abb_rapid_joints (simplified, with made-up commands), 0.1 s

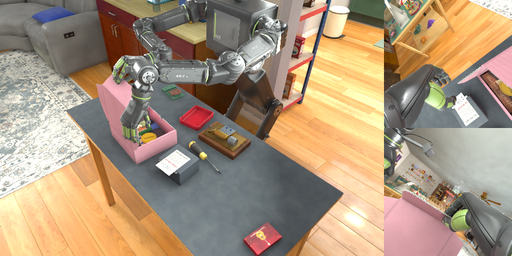R joints 76 23 -87 103 -14 -80 90, 622 -28 312, 80 -1 -60, 60 -1 80, 0, tips 15 37 124, 21 50 126, 4 51 124, -13 50 122, -27 53 109. L joints 86 15 -62 35 60 -84 16, 672 204 246, -31 0 -95, -95 2 31, 41, tips 15 -19 124, 21 -75 125, 4 -76 125, -12 -77 122, -27 -79 109. Torso joints 464. Base. Camera 989 917 898, -46 -61 -65, -79 61 -1
T_ROB_R: MoveAbsJ [75.9,23.3,-87.5,103.4,-13.7,-80.4,90.3], v10, fine, tool0;
T_ROB_R: g_MoveTo 0.0;
T_ROB_R: Set_thumb [15.4,37.5,124.2];
T_ROB_R: Set_index [20.5,50.3,125.6];
T_ROB_R: Set_middle [4.3,51.5,123.8];
T_ROB_R: Set_ring [-13.2,50.2,122.5];
T_ROB_R: Set_little [-27.2,53.3,109.1];
T_ROB_L: MoveAbsJ [86.1,15.2,-61.6,35.4,60.5,-84.1,15.6], v10, fine, tool0;
T_ROB_L: g_MoveTo 40.6;
T_ROB_L: Set_thumb [15.3,-19.5,123.7];
T_ROB_L: Set_index [21.1,-74.7,125.3];
T_ROB_L: Set_middle [4.0,-75.5,124.9];
T_ROB_L: Set_ring [-12.2,-76.6,121.7];
T_ROB_L: Set_little [-27.3,-78.8,109.3];
Set_torso [464.3];
Set_base [0.0,0.0,0.0];

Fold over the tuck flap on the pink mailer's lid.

T_ROB_R: MoveAbsJ [71.3,22.9,-92.4,101.1,-29.4,-81.4,97.7], v200, fine, tool0;
T_ROB_R: Set_thumb [17.2,54.7,117.3];
T_ROB_R: Set_index [19.9,41.5,122.3];
T_ROB_R: Set_middle [4.4,50.3,123.2];
T_ROB_R: Set_ring [-11.8,44.2,119.8];
T_ROB_R: Set_little [-27.3,53.0,108.7];
T_ROB_L: g_MoveTo 43.8;
T_ROB_L: Set_thumb [15.3,-16.7,124.2];
T_ROB_L: Set_index [21.1,-75.8,125.8];
T_ROB_L: Set_middle [4.2,-76.9,125.1];
T_ROB_L: Set_ring [-12.3,-76.4,121.6];
T_ROB_L: Set_little [-27.2,-78.6,109.7];
Set_base [0.1,0.1,0.0];
